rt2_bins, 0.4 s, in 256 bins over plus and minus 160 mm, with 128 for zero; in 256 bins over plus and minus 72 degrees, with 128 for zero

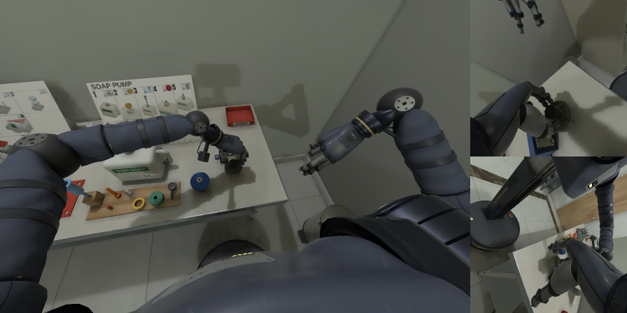R 313 -340 1003, 31 14 -94, -41 91 0, 96, tips 15 -12 123, 24 105 124, 6 106 125, -10 40 66, -21 39 60. L 439 -104 904, 0 0 -100, 19 98 1, 38, tips 15 -20 124, 24 -73 126, 6 -73 126, -10 -40 66, -21 -39 60. Base. Head -16 55. Camera 119 -20 1415, 55 -16 -82, -27 -96 0

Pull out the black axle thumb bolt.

0 128 128 128 128 128 128 0 128 128 128 128 128 128 128 128 128 128 128 128 128 128 128 128 128 128 128 128 54 154 128 128 128 128 128 128 128 128 128 128 128 128 128 128 128 128 128 128 128 128
